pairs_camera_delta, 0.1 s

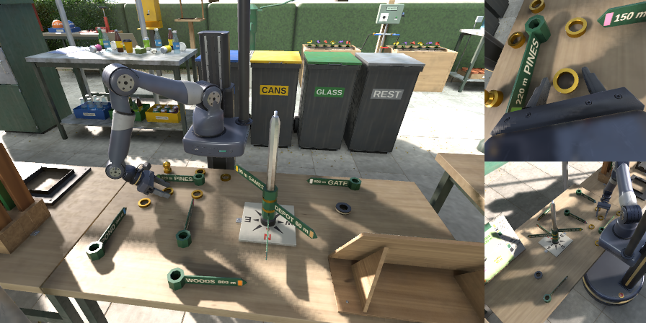R -327 124 1135, 74 44 51, 25 53 -81, 65. Base. Camera 729, 0 -84 -54

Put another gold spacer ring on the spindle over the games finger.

position x=+0 y=-1 z=+1 rotation rx=+0.0 ry=+0.0 rz=+0.1 grip=-28 | base forward=+0 left=+0 turn_left=+0.0
